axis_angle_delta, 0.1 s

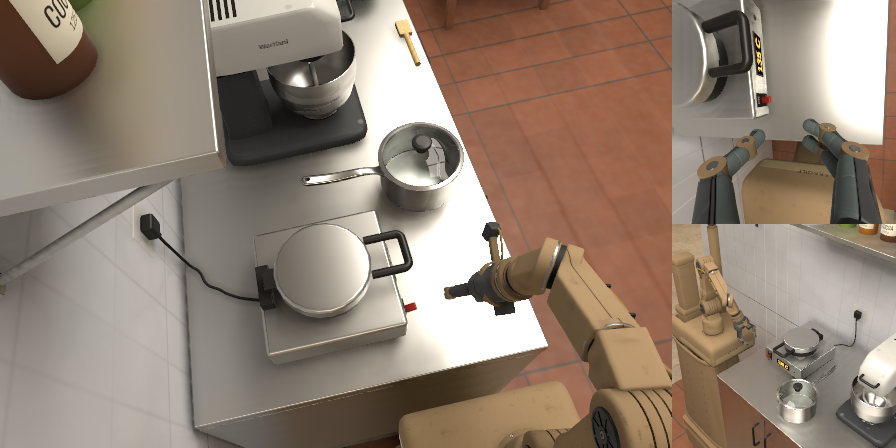R 327 30 1080, 28 27 -92, -2 -96 -28, 37, tips 0 -26 122, 10 26 123, -10 26 123. Camera 68 228 1853, 49 -2 -87, -20 -98 -9

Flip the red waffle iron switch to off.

position: 0.9 0.4 -2.2; rotation: 0.98 -0.17 0.10 5.2; thumb: 0.0 0.0 0.0; index: 0.0 0.0 0.0; middle: 0.0 0.0 0.0
